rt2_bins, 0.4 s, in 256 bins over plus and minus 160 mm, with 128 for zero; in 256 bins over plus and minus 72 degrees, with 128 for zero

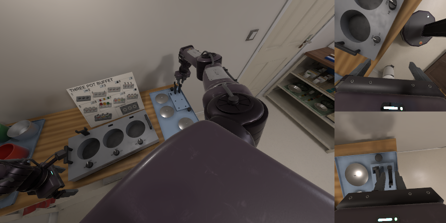R 495 -683 134, 18 -10 -98, -51 -86 0, 26. L 435 192 215, 0 -1 -100, -100 -1 0, 110. Base. Head -49 55. Camera 103 -57 761, 37 -43 -82, -76 -65 0

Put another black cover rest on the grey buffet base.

0 128 127 109 128 128 128 194 128 128 128 128 128 128 0 128 128 128 128 128
